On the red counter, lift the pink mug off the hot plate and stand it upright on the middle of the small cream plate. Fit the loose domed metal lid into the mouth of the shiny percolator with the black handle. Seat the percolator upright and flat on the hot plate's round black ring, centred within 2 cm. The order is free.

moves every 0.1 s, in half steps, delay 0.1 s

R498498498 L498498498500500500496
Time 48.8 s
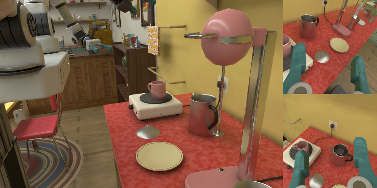C519 R503488430569534564572471438072e439463324 L455529496574528439437501423072e388445505

L512506503502498502500
L533518510505496508490
R500500500 L557534516507492514500
L578544523511488517484
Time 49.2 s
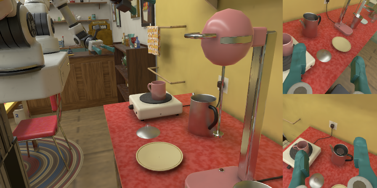C519 R503488430569534564572471438072e439463324 L461533498574533442439499421062e391447508

L592552526513486521500
L596554528514486523493
L596554528514486523500
L596554530513484521494
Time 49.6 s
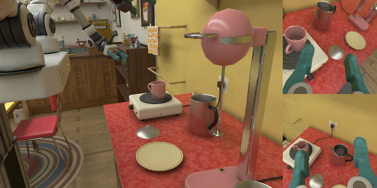C519 R503489430569535564572471438072e439463324 L480544504573548451446497416049e402453514

L596552530515484521500
L594552530516484523493e573536509
L594554528516484523500
L594554528515484521495
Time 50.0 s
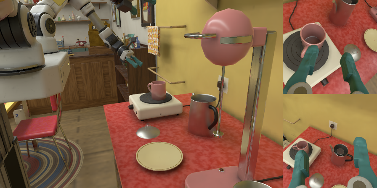C519 R503489430569535564572471438072e439463324 L500555510568563463454497411036e417461517

L590554528513486521500
L586554526513486521500
L570548521511488517500
L549540515511490511500
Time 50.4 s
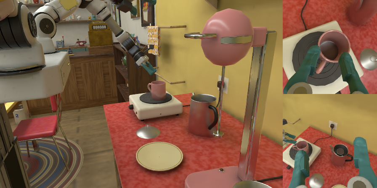C519 R504489430569535564572471438072e439463324 L517566515561575474462498407031e436469511

L525524508
L508510503504498502497
hold
hold
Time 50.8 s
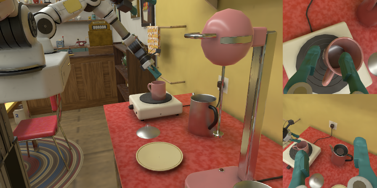C519 R503489430569535564572471438072e439463324 L520570516560577477464500407031e440472509

L498498500
hold
hold
hold
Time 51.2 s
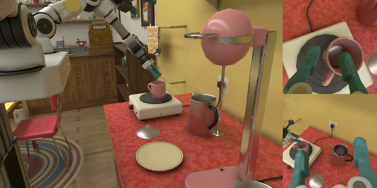C519 R504489430569535564572471438072e439463324 L520570516560577477464500407031e440472509

hold
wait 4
L496496500
hold
hold
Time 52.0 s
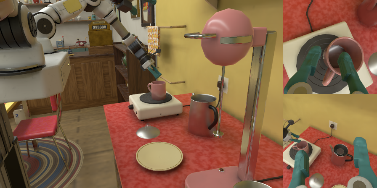C519 R503489430569535564572471438072e439463324 L520569516560577477464500407028e440471509

hold
L502516496
L507534491
L511548491
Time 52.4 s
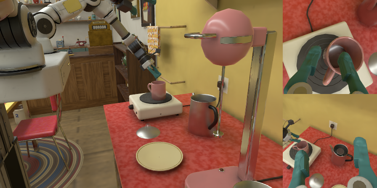C519 R503489430569535564572471438072e439463324 L520572516560577477464500407028e441474509

L514552493
L510544495
L504530496
L500512498
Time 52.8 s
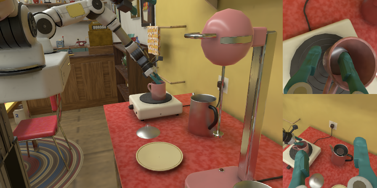C519 R504489430569535564572471438072e439463324 L523581515560577477464500407028e444482510

hold
hold
L498498498500500500472
hold
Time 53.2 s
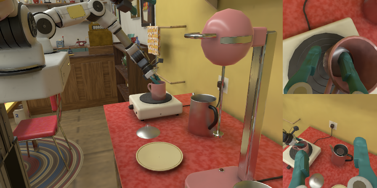C519 R503489430569535564572471438072e439463324 L523582515560577477464500407028e444483510

hold
hold
hold
hold
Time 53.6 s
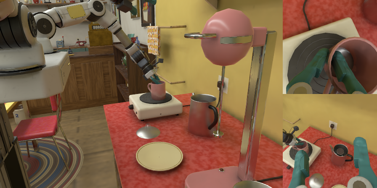C519 R503489430569535564572471438072e439463324 L523582514560577477464500407003e444483510

hold
hold
L497474490
L496452476500504498500
L496444442500512498500
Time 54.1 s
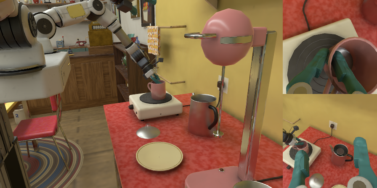C519 R504489430569535564572471438072e439463324 L523578513560577477464500407003e443479509

L494454412500520500500
L495472388498524500500
L494490382498526500500e511490481
L492506380498526500500e515504485
